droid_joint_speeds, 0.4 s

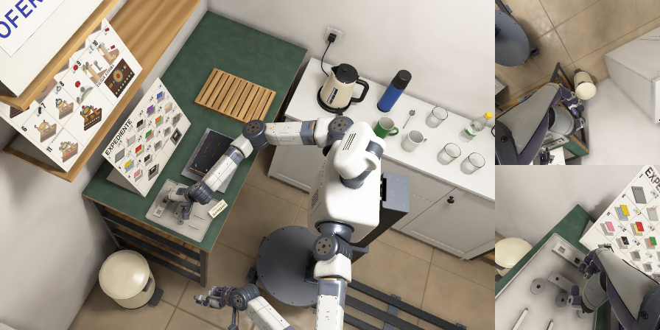R joints 63 6 -83 69 26 -77 82, 641 25 39, 0 0 -100, 97 -22 0, 17, tips 17 24 106, 17 69 107, 6 43 74, -10 41 66, -21 39 60. L joints 45 95 -70 131 46 -43 -124, 462 403 159, 95 -3 -31, 31 1 95, 10, tips 15 -34 124, 24 -59 125, 7 -60 125, -10 -40 66, -21 -39 59. Torso joints 777. Camera 398 645 1703, -1 -46 -89, -98 -17 10

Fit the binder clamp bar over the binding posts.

[-0.01, 0.02, -0.07, 0.08, 0.00, -0.01, 0.09, 0.82, 0.000, 0.000, 0.000, 0.000, 0.000, 0.000, 0.000, 0.000, 0.000, 0.000, 0.000, 0.000, 0.000, 0.000, 0.000, 0.00, 0.00, 0.00, 0.00, -0.01, 0.00, 0.00, 0.90, 0.000, 0.000, 0.000, 0.000, 0.000, 0.000, 0.000, 0.000, 0.000, 0.000, 0.000, 0.000, 0.000, 0.000, 0.000, 0.002]
